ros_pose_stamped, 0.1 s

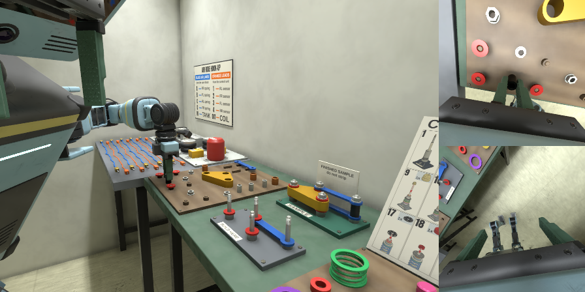R 398 -168 311, 0 0 -100, 0 -100 0, 110. L 303 448 28, 0 0 -100, 55 -83 0, 19. Base. Camera 558 -380 317, -9 97 -22, 100 9 -1
right_pose: {position: {x: 0.3981, y: -0.1685, z: 0.3107}, orientation: {x: -1.000, y: 0.001, z: 0.000, w: 0.001}}
right_gripper: {position: 0.1100}
left_pose: {position: {x: 0.3031, y: 0.4478, z: 0.0279}, orientation: {x: 0.957, y: 0.290, z: 0.000, w: 0.001}}
left_gripper: {position: 0.0187}
base: {forward: 0.0000, left: 0.0000, turn_left: 0.000}

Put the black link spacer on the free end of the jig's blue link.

right_pose: {position: {x: 0.3981, y: -0.1685, z: 0.3106}, orientation: {x: -1.000, y: 0.002, z: 0.000, w: 0.001}}
left_pose: {position: {x: 0.3031, y: 0.4478, z: 0.0394}, orientation: {x: 0.957, y: 0.290, z: -0.001, w: 0.001}}
left_gripper: {position: 0.0004}
base: {forward: -0.0001, left: 0.0001, turn_left: 0.000}
